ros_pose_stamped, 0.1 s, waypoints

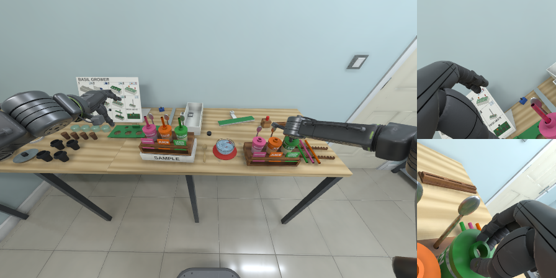R 629 -406 141, 17 -18 -97, 63 -74 24, 16, tips 12 25 105, 19 55 105, 5 54 105, -8 36 47, -18 35 43. L 544 320 347, 52 0 -85, -85 0 -52, 81, tips 13 8 104, 20 -87 105, 5 -87 106, -9 -34 55, -18 -33 50. Base. Head 0 43. Camera 137 0 600, 73 0 -68, 0 -100 0
right_pose: {position: {x: 0.6286, y: -0.4057, z: 0.1409}, orientation: {x: 0.932, y: 0.342, z: 0.048, w: 0.112}}
right_gripper: {position: 0.0164}
right_thumb: {thumb_x: 0.0120, thumb_y: 0.0255, thumb_z: 0.1046}
right_index: {index_x: 0.0194, index_y: 0.0552, index_z: 0.1054}
right_middle: {middle_x: 0.0050, middle_y: 0.0538, middle_z: 0.1052}
right_ring: {ring_x: -0.0081, ring_y: 0.0357, ring_z: 0.0471}
right_little: {little_x: -0.0183, little_y: 0.0348, little_z: 0.0425}
left_pose: {position: {x: 0.5445, y: 0.3201, z: 0.3473}, orientation: {x: -0.681, y: 0.681, z: -0.190, w: 0.192}}
left_gripper: {position: 0.0806}
left_thumb: {thumb_x: 0.0128, thumb_y: 0.0078, thumb_z: 0.1041}
left_index: {index_x: 0.0201, index_y: -0.0869, index_z: 0.1051}
left_middle: {middle_x: 0.0051, middle_y: -0.0873, middle_z: 0.1057}
left_ring: {ring_x: -0.0086, ring_y: -0.0344, ring_z: 0.0550}
left_little: {little_x: -0.0176, little_y: -0.0329, little_z: 0.0497}
base: {forward: 0.0000, left: 0.0000, turn_left: 0.000}
head: {pan: 0.002, tilt: 0.750}

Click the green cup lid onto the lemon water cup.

right_pose: {position: {x: 0.6302, y: -0.4092, z: 0.1396}, orientation: {x: 0.935, y: 0.343, z: 0.037, w: 0.080}}
right_gripper: {position: 0.0020}
right_thumb: {thumb_x: 0.0126, thumb_y: 0.0407, thumb_z: 0.1003}
right_index: {index_x: 0.0190, index_y: 0.0478, index_z: 0.1033}
right_middle: {middle_x: 0.0047, middle_y: 0.0466, middle_z: 0.1018}
right_ring: {ring_x: -0.0082, ring_y: 0.0349, ring_z: 0.0476}
right_little: {little_x: -0.0181, little_y: 0.0348, little_z: 0.0425}
left_pose: {position: {x: 0.5448, y: 0.3203, z: 0.3471}, orientation: {x: -0.681, y: 0.681, z: -0.190, w: 0.192}}
left_thumb: {thumb_x: 0.0129, thumb_y: 0.0079, thumb_z: 0.1043}
left_index: {index_x: 0.0201, index_y: -0.0861, index_z: 0.1053}
left_middle: {middle_x: 0.0050, middle_y: -0.0874, middle_z: 0.1056}
left_ring: {ring_x: -0.0087, ring_y: -0.0343, ring_z: 0.0545}
left_little: {little_x: -0.0173, little_y: -0.0330, little_z: 0.0498}
base: {forward: 0.0001, left: 0.0000, turn_left: 0.000}
head: {pan: 0.003, tilt: 0.750}
